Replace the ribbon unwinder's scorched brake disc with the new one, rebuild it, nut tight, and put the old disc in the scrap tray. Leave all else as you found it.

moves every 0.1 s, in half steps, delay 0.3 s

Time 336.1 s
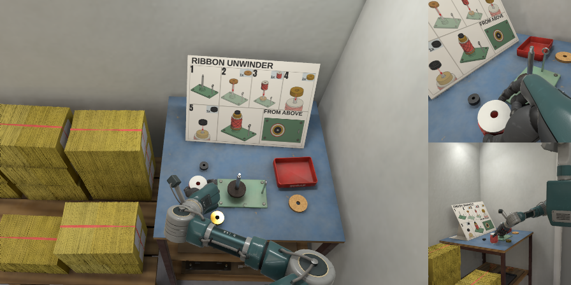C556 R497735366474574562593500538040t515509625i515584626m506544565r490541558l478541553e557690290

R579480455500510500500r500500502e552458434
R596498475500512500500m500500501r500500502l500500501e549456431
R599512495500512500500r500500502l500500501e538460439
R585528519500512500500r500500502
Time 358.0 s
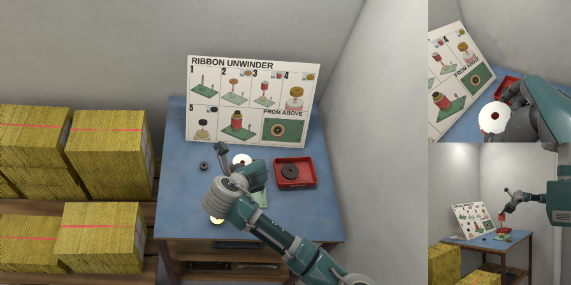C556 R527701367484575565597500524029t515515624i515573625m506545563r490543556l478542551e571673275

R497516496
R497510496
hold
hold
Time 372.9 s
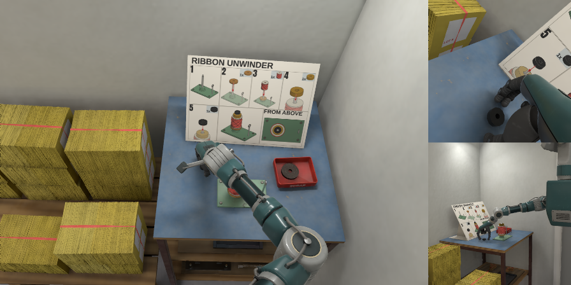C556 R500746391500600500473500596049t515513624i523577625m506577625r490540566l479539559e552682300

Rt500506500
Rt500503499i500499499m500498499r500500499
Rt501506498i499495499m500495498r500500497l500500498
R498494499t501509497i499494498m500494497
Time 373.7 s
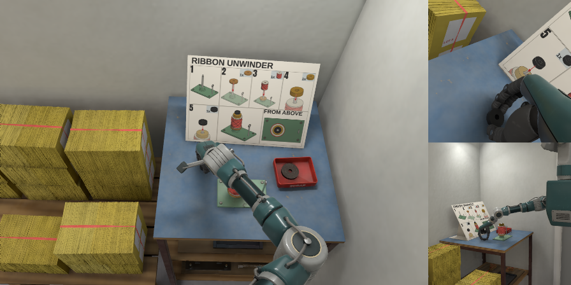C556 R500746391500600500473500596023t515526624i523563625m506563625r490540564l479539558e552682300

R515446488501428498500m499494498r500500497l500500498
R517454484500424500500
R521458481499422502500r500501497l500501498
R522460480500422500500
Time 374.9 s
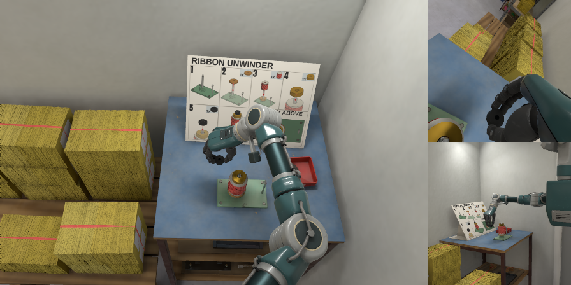C556 R513721383500600501400500500022t515526624i523563625m506562625r490541557l478541552e549673306

R522474480
R507492490496494498500
hold
R496500498
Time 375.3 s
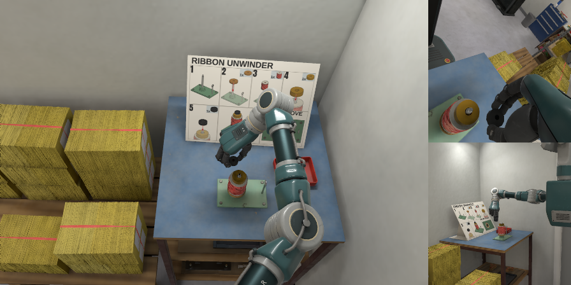C556 R522711376499600501409500458022t515526624i523563625m506562625r490543556l478542551e546667309

hold
R500498491501500498500
R506498476503500499500
R512500463504500500500
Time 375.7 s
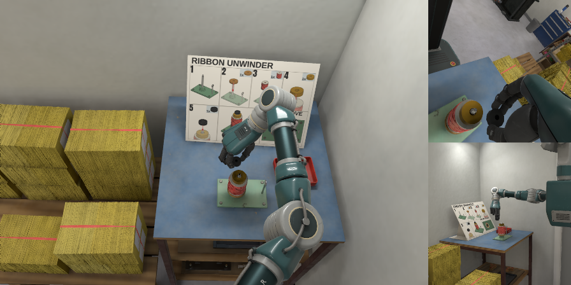C556 R523710375500600500410500456022t515526624i523563625m506562625r490543556l478542551e545667310

R513504462
R509510469
R503516481
R497518492
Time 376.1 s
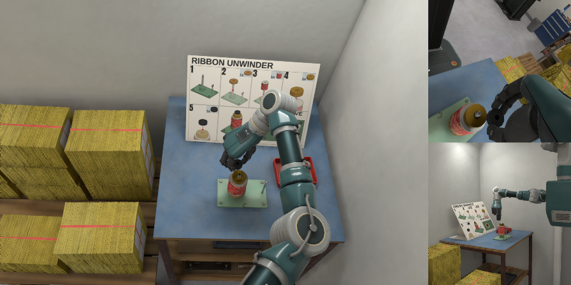C556 R525710372500600501410501456022t515526624i523563625m506562625r490543556l478542551e550668305

R496518498
R496514498
R499508497
hold
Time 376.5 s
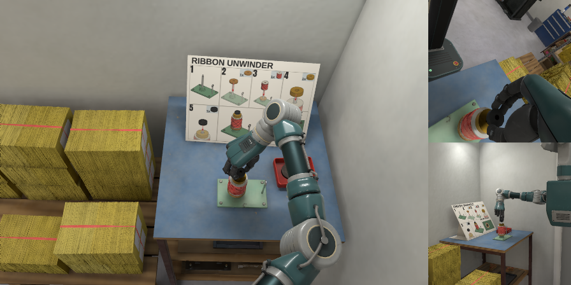C556 R526713368500600502410501456022t515526624i523563625m506562625r490543556l478542551e554670301

hold
hold
hold
R499500497
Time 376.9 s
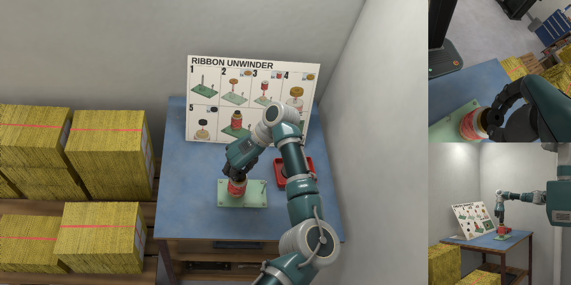C556 R526715368500600502410501456022t515526624i523563625m506562625r490543556l478542551e554671302

hold
R500500496
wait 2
R499500497498506499500t501514497e500494500
R499500497496518498500t501515496i499493498m500493497
R499500497498552499500
R499500497500584500500
R500500496502604501500e564504416
R502500496501610503500t503514497
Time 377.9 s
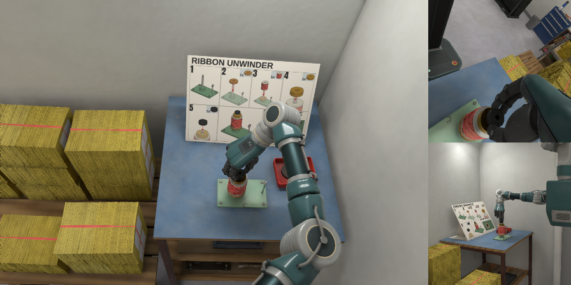C556 R526716368500600500408500461022t514526624i523563625m506563625r490543556l478542551e554670301

R502500496501608503500
R501500498502606501500e541480425
R499500497502598501500
R500500496502592501500
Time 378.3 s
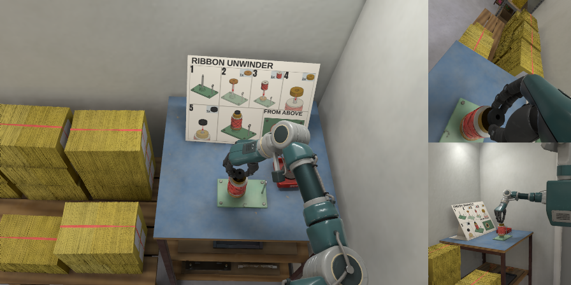C556 R526716368501600500403501525021t513527624i523563625m506564625r490543556l478542551e566670286

R500500496499588502500t503513497i499491498m500491497
R500500496500588500500
R498502495500588500500
R498502495500594500500e490518520
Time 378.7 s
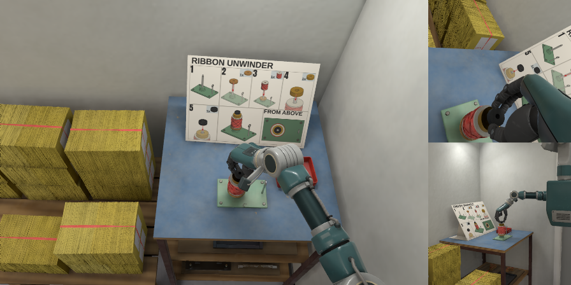C556 R526716368500600500442500581021t514528624i523564625m506564626r490543556l478542551e572667274

R498502495500600500500
R498502495500606500500t503512497i498489497m499490496
R498502495500610500500e460520574
R497502496498610499500e453510582
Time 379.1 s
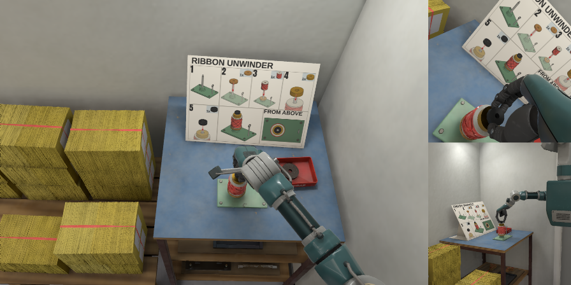C556 R526716368500600500501500600021t515528624i524565626m507564626r490543556l478542551e572667274

R496502495498610499500
R496502495498610499500e440506582
R494502495497610501500t500513497m500493498e441486575
R494502495497606501500e442442573
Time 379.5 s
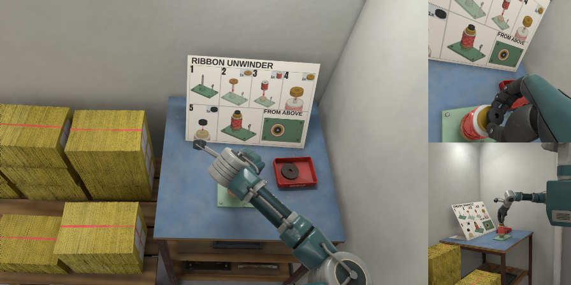C556 R527716368499600501569500573021t517527624i524564626m506563625r490543556l478542551e565671287

R494502495498602499500
R496500495498602499500
R496500495497604501500
R495500497497582501500e454450532
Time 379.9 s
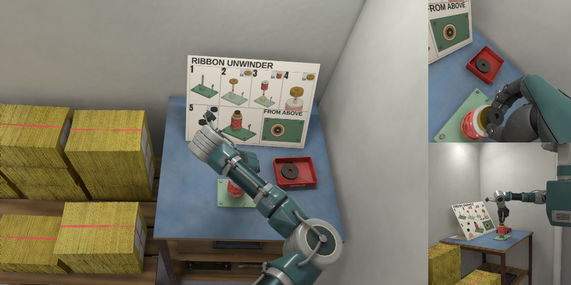C556 R527716368499600501600501505021t516527624i524564626m506563625r490543556l478542551e554667302

R495500497500542500500
hold
R496500495499500502500
hold
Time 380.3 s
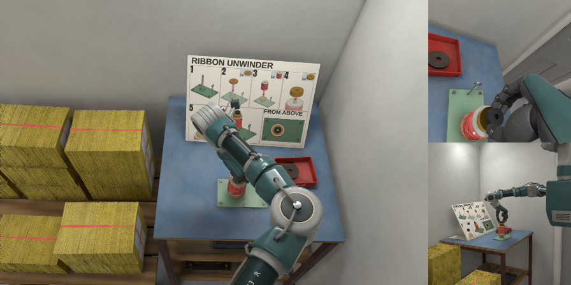C556 R527716368501600500581500441021t516526624i524563626m506562626r490543556l478542551e543654311

Rt500514496i499492497
Rt500507499i499496499m500497499
Rt500499500i499500500m500501500e497494501
Ri500501500
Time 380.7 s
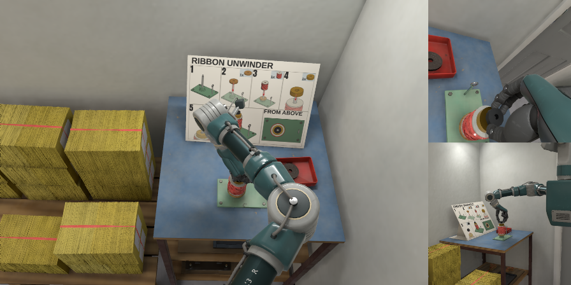C556 R527716368500600500578500437021t516526625i524563626m506562626r490543556l478542551e543653312

Rt500499500i500502500m500502500
R496500498500470500500t500498500i500502500m500502500
R498500499501426498500t500497500i500503500m500503500e528482476
R499498497501396498500t500492500i500510500m500510500r500499502l500500502
R499496497501386498500t499495500i500510499m500510500r500498506l501498505
